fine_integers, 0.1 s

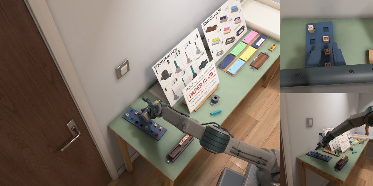R 804 -36 72, 67 -10 -73, -15 -99 -1, 23. Base. Camera 350 627 1389, 33 -48 -81, -88 -47 -7
80404,-3623,7244,28699,-2265,11229,2288,0,0,0

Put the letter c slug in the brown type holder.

81367,-3839,4894,28695,-2249,11219,2288,5,-1,-1
